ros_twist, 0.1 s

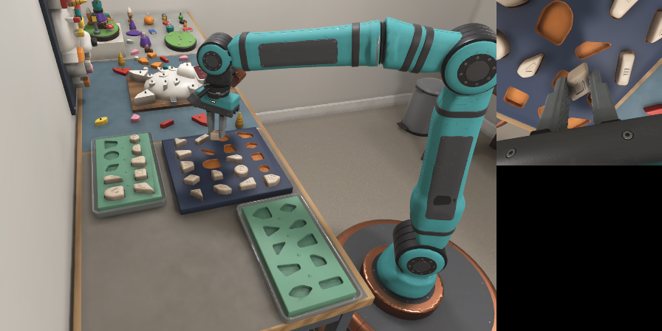R 614 -331 91, 1 0 -100, 73 -68 1, 22. Base. Camera 824 493 673, -27 -72 -64, -95 31 6

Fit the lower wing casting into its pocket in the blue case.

twist: {linear: {x: -0.210, y: -0.013, z: -0.025}, angular: {x: 0.00, y: 0.04, z: -0.27}}
gripper: {position: 0.000}
cmd_vel: {linear: {x: 0.000, y: 0.000}, angular: {z: 0.00}}
